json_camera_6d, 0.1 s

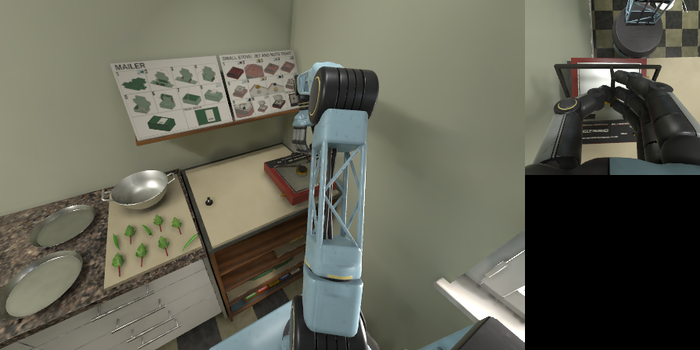R 211 -115 904, 13 96 27, -92 21 -32, 0, tips 0 -13 175, 30 10 177, 0 10 178, -30 11 178. Camera 725, 0 -78 -63
{"arm": {"position": [0.211, -0.115, 0.904], "rotation": [0.363, 0.204, -0.909, -0.923, 0.212, -0.321], "gripper": 0.000, "thumb": [0.000, -0.013, 0.175], "index": [0.030, 0.010, 0.177], "middle": [0.000, 0.010, 0.178], "ring": [-0.030, 0.011, 0.178]}}

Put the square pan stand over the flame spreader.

{"arm": {"position": [0.208, -0.105, 0.903], "rotation": [0.352, 0.251, -0.902, -0.926, 0.230, -0.298], "gripper": 0.000, "thumb": [0.000, 0.008, 0.164], "index": [0.030, -0.001, 0.173], "middle": [0.000, -0.001, 0.173], "ring": [-0.030, -0.003, 0.171]}}
